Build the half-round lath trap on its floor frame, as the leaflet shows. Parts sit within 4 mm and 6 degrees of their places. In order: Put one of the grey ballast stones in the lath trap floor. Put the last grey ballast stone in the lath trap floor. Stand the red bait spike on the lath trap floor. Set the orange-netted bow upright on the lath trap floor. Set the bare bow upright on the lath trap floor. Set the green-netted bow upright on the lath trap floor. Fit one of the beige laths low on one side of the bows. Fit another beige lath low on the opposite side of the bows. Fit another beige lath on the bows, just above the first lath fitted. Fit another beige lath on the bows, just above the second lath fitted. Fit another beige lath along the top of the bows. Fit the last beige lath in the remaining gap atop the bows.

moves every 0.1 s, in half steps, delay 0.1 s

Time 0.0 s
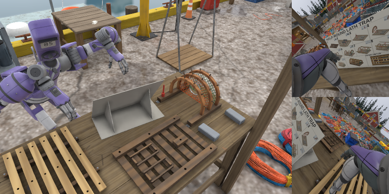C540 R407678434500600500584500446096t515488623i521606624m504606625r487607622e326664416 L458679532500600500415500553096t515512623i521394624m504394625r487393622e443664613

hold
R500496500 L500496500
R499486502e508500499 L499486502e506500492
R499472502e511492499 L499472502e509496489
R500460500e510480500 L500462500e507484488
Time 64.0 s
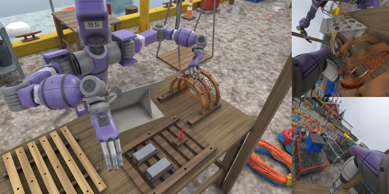C540 R477642350508596474538473411096t515488623i521606624m504606625r487607622e390620393 L585686527534584458578500562015t515469625i524440626m507439625r490460561e524642589

L500482500r500499497
L500464500
L500446500
L500432497501502498500r500499498
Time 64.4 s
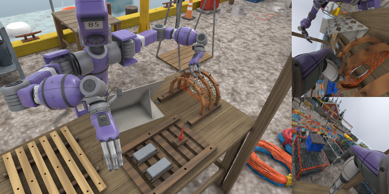C540 R477642350508596474538473411096t515488623i521606624m504606625r487607622e390620393 L585682527534584458578500562015t515469625i524440626m507439625r490459558e524641589

L500414490
L500402482503500497500
L500394472505500494500r500499499e527496476
L499396460506502492500e537496463
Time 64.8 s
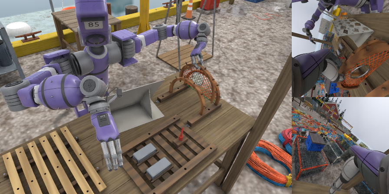C540 R477642350508596474538473411096t515488623i521606624m504606625r487607622e390620393 L585663525535584459579497562015t515469625i524440626m507439625r490458556e526640587

L499398448508502491500
L495406439512502489500
L493410427511504486500
L490418417513504484500
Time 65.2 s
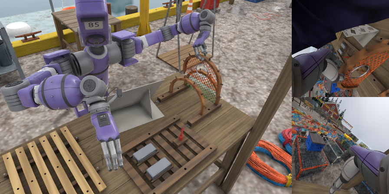C540 R477642350508596474538473411096t515488623i521606624m504606625r487607622e390620393 L584643514541584464579487560015t515469625i524440626m507439625r490457555e535638578

L488428407514504483500
L484440402514502483500
L481456394511502486500e533464418
L478472391508502491500
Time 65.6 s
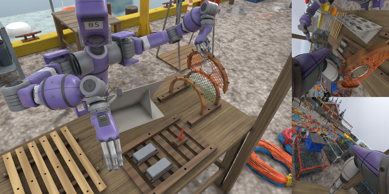C540 R477642350508596474538473411096t515488623i521606624m504606625r487607622e390620393 L582629495549582471578473556015t515469625i524440626m507439625r490457555e545632561

L476492393503502497500
L476512393496500505500
L477536399490498510500
L476554406485496516500
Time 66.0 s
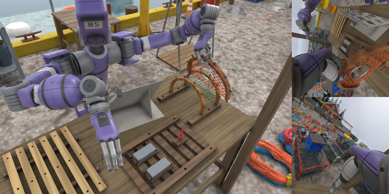C540 R477642350508596474538473411096t515488623i521606624m504606625r487607622e390620393 L577628472549582472578472556015t515469625i524440626m507439625r490457555e550628546

L476574421482496519500
L479586434482496519500e501536514
L485600449483496517500e497538526
L488606461485498516500
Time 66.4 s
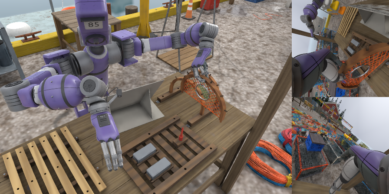C540 R477643350508596474538473411096t515488623i521606624m504606625r487607622e390620393 L572644456540584464579488560015t515469625i524440626m507439625r490457555e551634544

L492608475488498511500
L494608485491498508500
L496598492
L498578496
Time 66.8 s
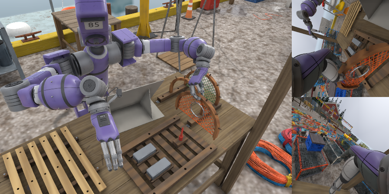C540 R477642350508596474538473411096t515488623i521606624m504606625r487607622e390620393 L570666450534584459578499562015t515469625i524440626m507439625r490457555e550642549

L498558499
L500542500
L500522503
hold
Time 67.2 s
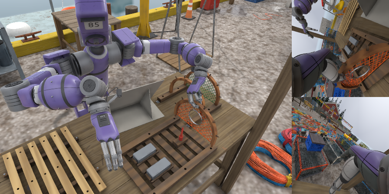C540 R477642350508596474538473411096t515488623i521606624m504606625r487607622e390620393 L570678450534584458578499562015t515469625i524440626m507439625r490457555e550645551

hold
hold
L498506499497498503500
L498510499495494503500
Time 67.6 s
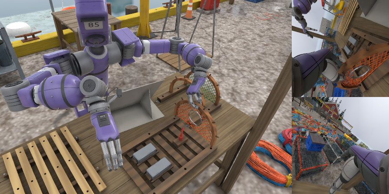C540 R477642350508596474538473411096t515488623i521606624m504606625r487607622e390620393 L570678450534584458578499562015t515469625i524440626m507439625r490457555e550646551

L498510499t503481494m499508497
hold
L498506499
L500510500
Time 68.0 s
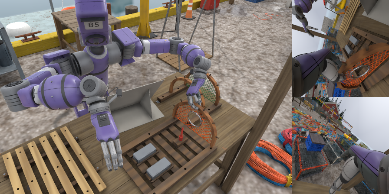C540 R477642350508596474538473411096t515488623i521606624m504606625r487607622e390620393 L570680450534584457577502564015t516470625i524440626m506439625r490457555e549646552

L500512500
L502510501
L499508502
L499508502
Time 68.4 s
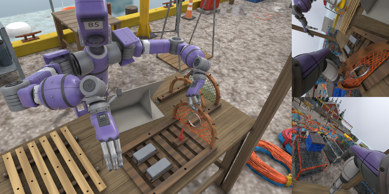C540 R477642350508596474538473411096t515488623i521606624m504606625r487607622e390620393 L570681450534583457577502564015t515470625i524440626m506440625r490457555e549647552

hold
hold
L499496502
L499488502
L500488500
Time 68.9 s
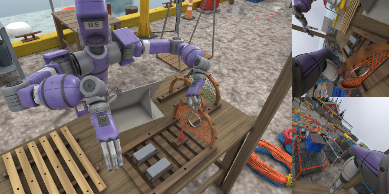C540 R477643350508596474538473411096t515488623i521606624m504606625r487607622e390620393 L570681450534584457577502564015t515470625i524440626m506440625r490457555e549647552

Le501488498
hold
hold
hold
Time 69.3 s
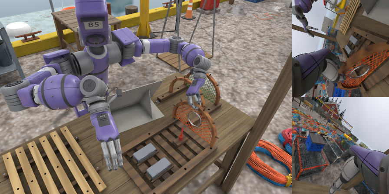C540 R477642350508596474538473411096t515488623i521606624m504606625r487607622e390620393 L570680450534584457577502564015t516470625i524440626m506440625r490457555e549645552

L500500503501502498500
L500500503503504497500
hold
L498502499
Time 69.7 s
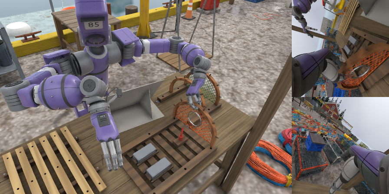C540 R477642350508596474538473411096t515488623i521606624m504606625r487607622e390620393 L570680450534584457578500563015t516470625i524440626m506440625r490457555e549645552

L498506499
L500510500
L500512500
L500512500
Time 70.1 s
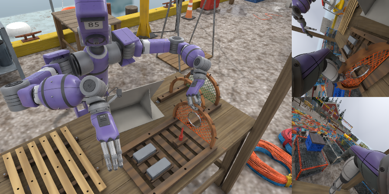C540 R477642350508596474538473411096t515488623i521606624m504606625r487607622e390620393 L570681450534584457578500563015t516470625i524440626m506440625r490457555e549645552

hold
hold
hold
L500506500
L500514500
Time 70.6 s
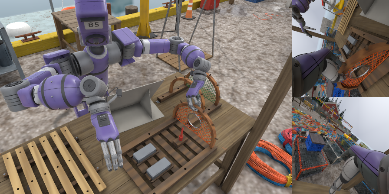C540 R477642350508596474538473411096t515488623i521606624m504606625r487607622e390620393 L570683450534584457578500563015t516470625i524440626m506440625r490457555e549646552

L500520500
L500518500t501485496i499507498m500506497
Lt500495499i500503499m500502499
Lt500501500i500499500m500499500
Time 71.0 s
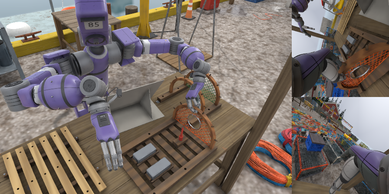C540 R477642350508596474538473411096t515488623i521606624m504606625r487607622e390620393 L570686450534584457578500563015t516470625i524440626m506439625r490457555e549647552

Lt500501500m500499500
L500502500t500502500i499498500m500498500
Lt500502500i500498500m500498500
Lt500505500i500493500m500495500r500501502
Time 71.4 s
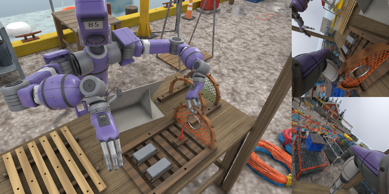C540 R477642350508596474538473411096t515488623i521606624m504606625r487607622e390620393 L570686450534584457578500563020t515472625i524438626m506437626r490457555e549647552

Lt500506500i500491500m500492500r500501505
Lr500501505
Lt500502499i500497499r500501506
Lt500500499r500501505
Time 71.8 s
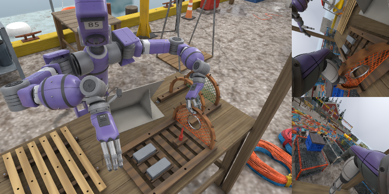C540 R477642350508596474538473411096t515488623i521606624m504606625r487607622e390620393 L570687450534584457578500563034t515478625i524429626m506430626r490459560e549647552

Lr500501504
Lr500501503
hold
Lr500500501
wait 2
L500480500t500502500i500498500m500498499
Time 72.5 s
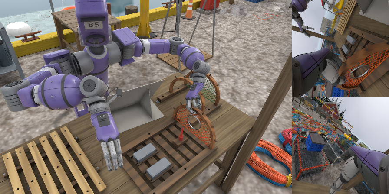C540 R477642350508596474538473411096t515488623i521606624m504606625r487607622e390620393 L570687450534584457578500563033t515478624i524429625m506429626r490460566e549647552

L498460499500500497500t500501500i500499500m500499499
L494442492502500494500m500499500
L485436477506498489500
L469432456511494483500
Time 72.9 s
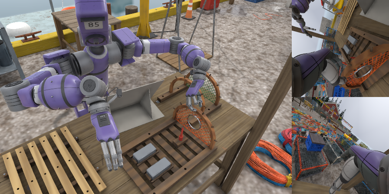C540 R477642350508596474538473411096t515488623i521606624m504606625r487607622e390620393 L569680450536583458578498563036t515479624i524428625m506428625r490460566e549645552

L454432439513486475500
L438436437512478469500
L425448444511474470500
L414472463509470476500e505468427
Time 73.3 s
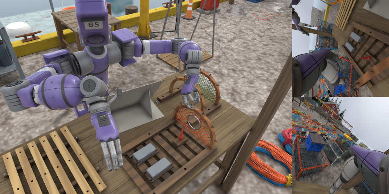C540 R477642350508596474538473411096t515488623i521606624m504606625r487607622e390620393 L561666439553579469570480568036t515479624i524428625m506428625r490460566e552641539

L412504485509468479500e502476437
L430538520514470480500e500488459
L458564551515476484500
L499564577513490497500
